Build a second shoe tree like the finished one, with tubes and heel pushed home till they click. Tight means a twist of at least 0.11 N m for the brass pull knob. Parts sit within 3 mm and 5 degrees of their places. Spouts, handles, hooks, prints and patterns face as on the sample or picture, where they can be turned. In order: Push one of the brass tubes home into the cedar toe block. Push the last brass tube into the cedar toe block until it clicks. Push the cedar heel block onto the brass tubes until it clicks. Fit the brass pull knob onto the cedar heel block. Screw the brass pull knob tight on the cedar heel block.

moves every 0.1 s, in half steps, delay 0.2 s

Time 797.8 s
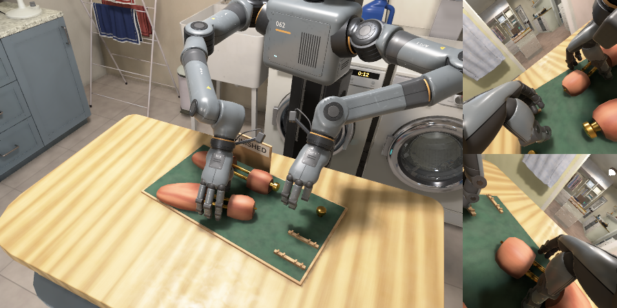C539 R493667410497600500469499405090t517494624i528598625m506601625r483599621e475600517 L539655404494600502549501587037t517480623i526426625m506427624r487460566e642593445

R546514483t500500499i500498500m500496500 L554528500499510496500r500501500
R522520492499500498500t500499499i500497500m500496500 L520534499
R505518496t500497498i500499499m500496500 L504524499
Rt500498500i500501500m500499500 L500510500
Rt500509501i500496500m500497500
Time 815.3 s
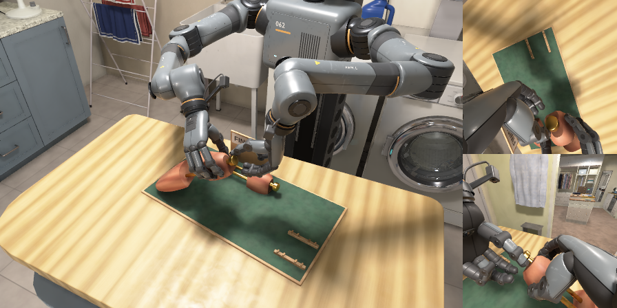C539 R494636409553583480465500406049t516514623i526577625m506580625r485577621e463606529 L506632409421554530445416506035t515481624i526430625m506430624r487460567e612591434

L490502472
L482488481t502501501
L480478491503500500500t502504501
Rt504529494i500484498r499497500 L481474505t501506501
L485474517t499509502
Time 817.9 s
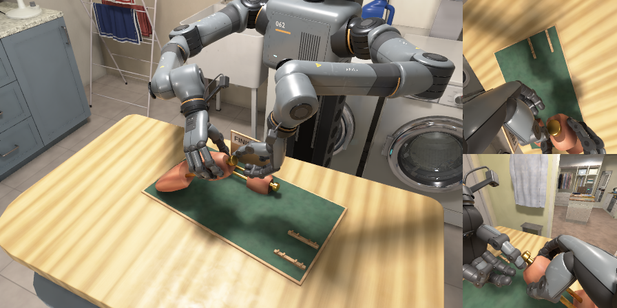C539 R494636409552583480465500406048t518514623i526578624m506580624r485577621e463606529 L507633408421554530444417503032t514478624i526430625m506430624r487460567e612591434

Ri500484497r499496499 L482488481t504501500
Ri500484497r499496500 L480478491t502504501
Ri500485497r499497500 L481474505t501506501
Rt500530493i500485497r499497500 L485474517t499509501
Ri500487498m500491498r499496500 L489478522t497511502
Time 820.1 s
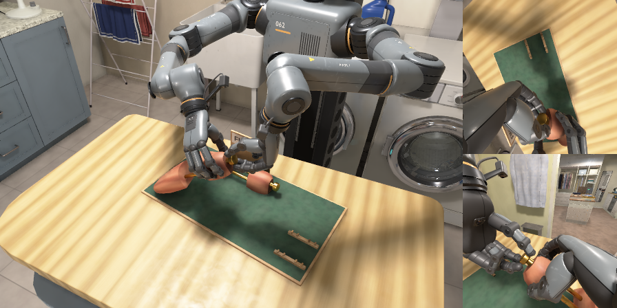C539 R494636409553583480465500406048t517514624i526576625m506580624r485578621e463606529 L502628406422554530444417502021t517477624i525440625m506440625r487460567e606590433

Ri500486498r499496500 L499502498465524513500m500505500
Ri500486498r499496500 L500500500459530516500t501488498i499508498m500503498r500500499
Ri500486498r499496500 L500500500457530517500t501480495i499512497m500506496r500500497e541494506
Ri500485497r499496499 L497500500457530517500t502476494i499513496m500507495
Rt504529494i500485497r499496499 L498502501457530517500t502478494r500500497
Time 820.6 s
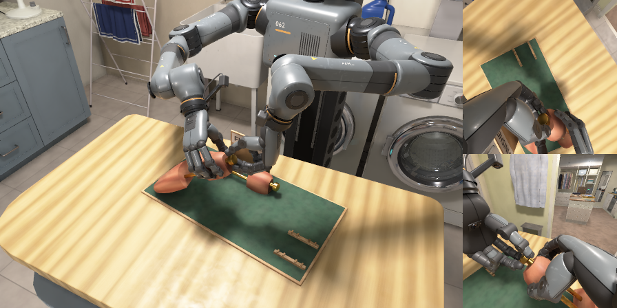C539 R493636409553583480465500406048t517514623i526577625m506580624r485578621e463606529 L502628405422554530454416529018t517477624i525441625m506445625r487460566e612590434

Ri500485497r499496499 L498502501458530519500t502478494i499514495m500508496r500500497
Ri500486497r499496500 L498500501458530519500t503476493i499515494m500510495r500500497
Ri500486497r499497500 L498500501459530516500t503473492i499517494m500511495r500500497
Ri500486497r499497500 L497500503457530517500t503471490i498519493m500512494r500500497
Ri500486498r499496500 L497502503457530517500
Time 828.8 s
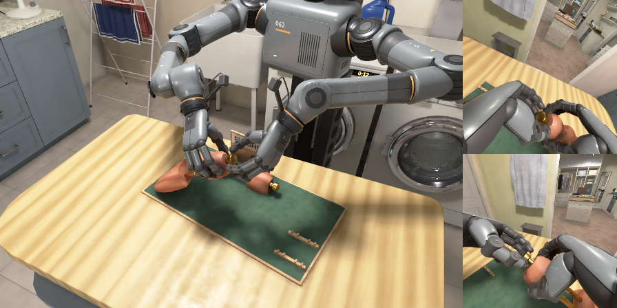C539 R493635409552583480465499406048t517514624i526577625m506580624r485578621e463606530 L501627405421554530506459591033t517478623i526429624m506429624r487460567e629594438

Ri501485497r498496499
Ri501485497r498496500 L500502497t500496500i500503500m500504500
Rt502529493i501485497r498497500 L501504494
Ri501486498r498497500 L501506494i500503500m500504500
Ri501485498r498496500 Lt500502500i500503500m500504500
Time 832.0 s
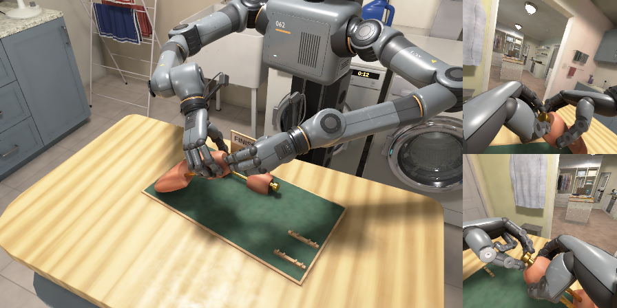C539 R493635409552583479465499406048t517514624i526577625m506580625r485578621e462606530 L501627404422555530547520586015t520474623i525440625m506446624r487459557e635603441

Ri501486498r498496499 Lt500502500i500498500m500498500
Ri501486498r498497500 Lt500503500i500496500m500496500
Ri501486498r498497500 Lt498508500i501490500m500484499r500500504
Ri501486497r498497500 Lt497509500i501490500m500479499r500501506
Ri501486497r498496500 Lt497505500m500484499
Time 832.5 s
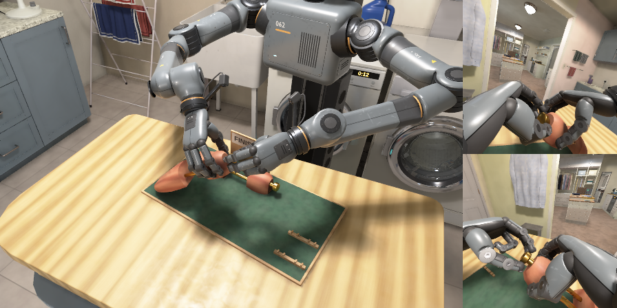C539 R493635409552583480465499406048t517514624i526577625m506580625r485578621e463606530 L501627404422555530547521586022t520477624i525436625m506442625r487459558e635603441

Ri501486497r498496499 Lt498500500m500494500r500500505
Ri501486498r498496499 Lt499496500m500501501
Ri501486498r498496499
Ri501486498r498497500 L512494496
Ri501486498r498497500 L528484487t500501500i500498500m500499500
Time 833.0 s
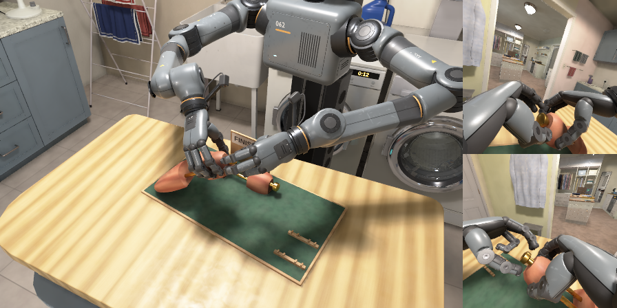C539 R493635409552583480465499406048t517514624i526577625m506580625r485578621e463606530 L501626404422555530547521586041t517483624i526427625m506424624r487460566e635603441

Ri501486498r498497500 L552480475t500507500i501493500m500494500
Ri501486498r498496500 L575482465t500512500i501487500m500488500
R503504500501500502500i501486497r498496500 L588488459t500516500i502484500m500484500
R506508498501500504500i501486497r498496500 L590492458t500518500i502482500m500482500
R512516496502500509500i501486497r498496499 L573498466t500518499i501485500m500482499
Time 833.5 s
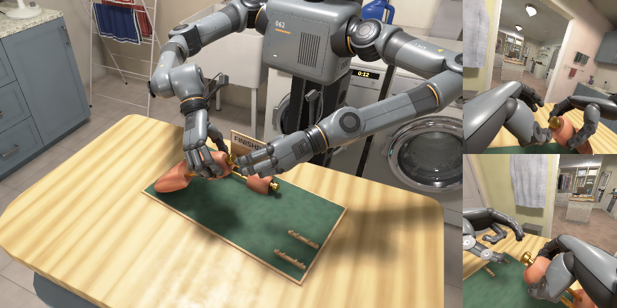C539 R493635409552583480465499406048t517514624i526577625m506580625r485578621e463606530 L512623399422555529547521586050t517486624i527420625m506420625r487460566e641593444

R518524493504500512500i501486498r498496499 L551500477502500499500t500513499
R522534489507500515500i501486498r498496499 L527502488i500495500m500493500
R527542488508500519500i501486498r498497500 L509502498i500496499
R527548488509502524500i501486498r498497500
R527552488510502525500i501486498r498497500
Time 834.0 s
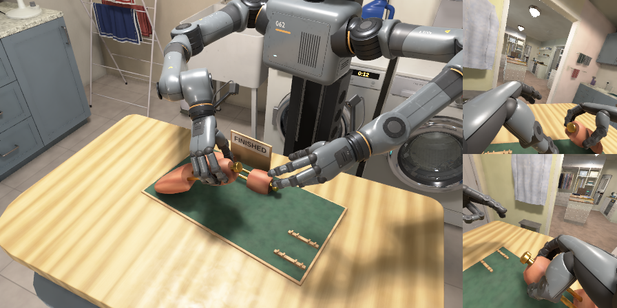C539 R497641408544588483465499406048t517514624i526577625m506580625r485578621e465604526 L529621391422555530547521586095t516510623i529399625m506397624r487460566e647581450

R525558490512500527500i501486498r498496500
R522560489512500527500i501486498r498496500
R521558491510502525500i501486497r498496500
R518554493509502524500i501486497r498496499
R512546496506500521500i501486497r498496499
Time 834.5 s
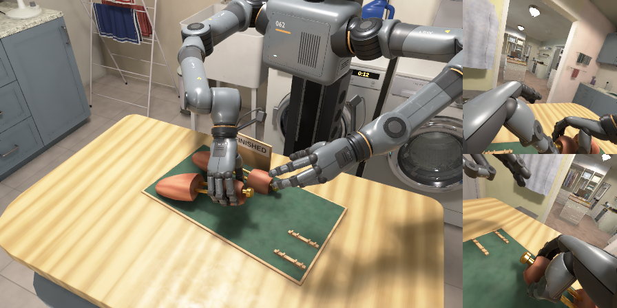C539 R502654405524597491465500407048t517514624i526577625m506580625r485578621e475601517 L529621391422555530547520586096t516510623i528400625m506396625r487460566e647581450

R507540496505500516500t502526495i500487498m500490498r499497499
R503530497504500512500t501512498i501494499m500496499r499499500
R502520499504500507500t500499500i500501500m500501500r500500501
R501510502501500504500r500501501
R501508502t500499500i500502500m500502500r500502500
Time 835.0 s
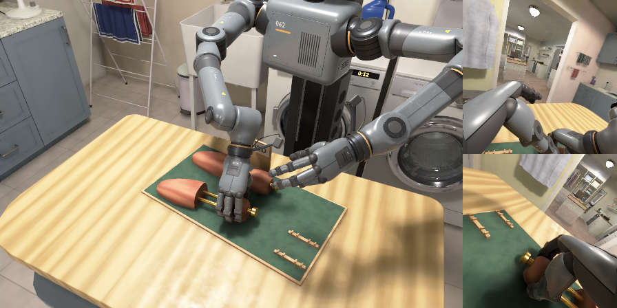C539 R505668403504600498464500407049t517514624i526577625m506580625r485578620e485602511 L529621391422555530547520586096t516510623i528400625m506396625r487460566e647581450

Rt500499500i500502500m500502500r500503500
Rt500497500i500504500m500504500r500504500
Rt500491500i501509500m500509500r499509500 L500502500
Rt500487500i501513500m500513500r499513500
Rt500490500i501511500m500510500
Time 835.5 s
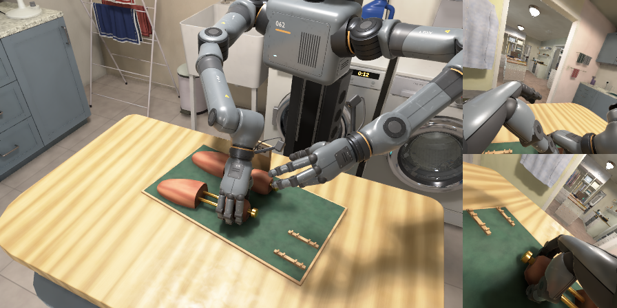C539 R505669403502600499464500407055t517510624i527580625m506583625r484581621e486602510 L529621391422555530547520586096t516510623i528400625m506396625r487460566e647581450

Rt500495500m500504500
R500498500i500503500m500501500r500503500
R500486500t500494500i501507500m500506500r499507500
R500470500t500491499i501509500m500510500r499509500
R500448503r499508500
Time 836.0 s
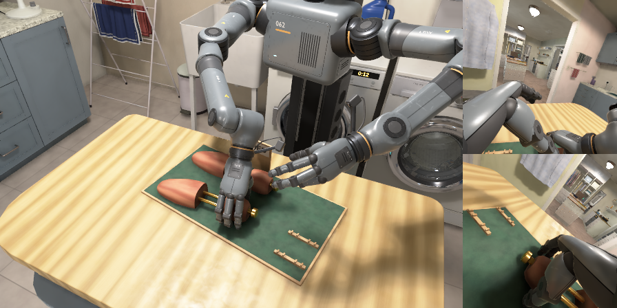C539 R505669403502600499464500407079t517499624i528594625m506595625r483594621e486602510 L529621391422555530547520586096t516510623i528400625m506396625r487460566e647581450

R498430507i500504499
R491422518i500501500
R486422527
R483430532
R484440534
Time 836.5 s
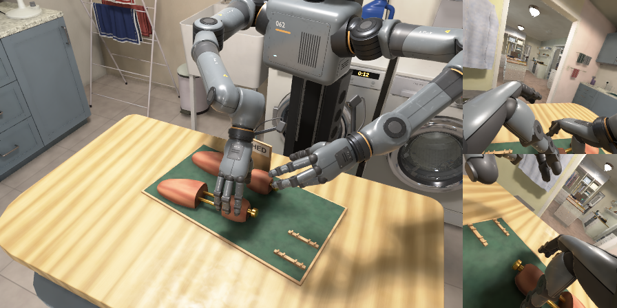C539 R505656404502600499464499407096t517490623i529602625m506604625r482603621e481594512 L529621391422555530547520586096t516510623i528400625m506396625r487460566e647581450

R486456527
R491472518
R496488508
hold
hold
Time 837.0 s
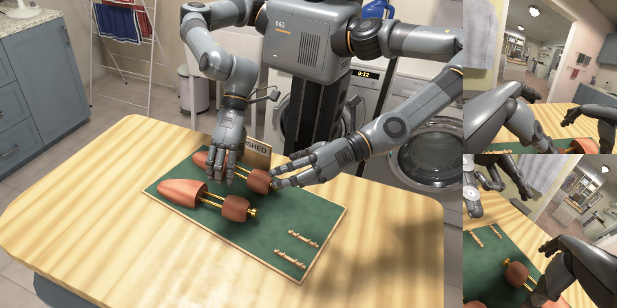C539 R501639412502600498464499407096t517490623i529603624m506604625r482604621e473586519 L529621391422555530547520586096t516510623i528400625m506396625r487460566e647581450

hold
hold
hold
hold
hold
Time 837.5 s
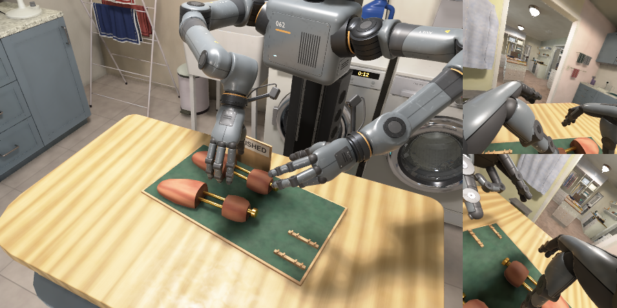C539 R501638413502600499464500407096t517490623i529603624m506604625r482604621e473585519 L529621391422555530547520586096t516510623i528400625m506396625r487460566e647581450

hold
hold
hold
hold
hold
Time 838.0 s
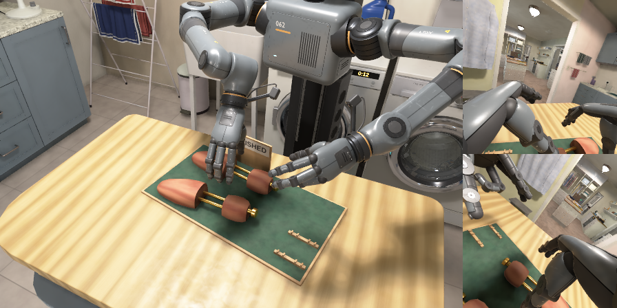C539 R501638413502600499464500407096t517490623i529603624m506604625r482604621e473585519 L529621391422555530547520586096t516510623i528400625m506396625r487460566e647581450

done
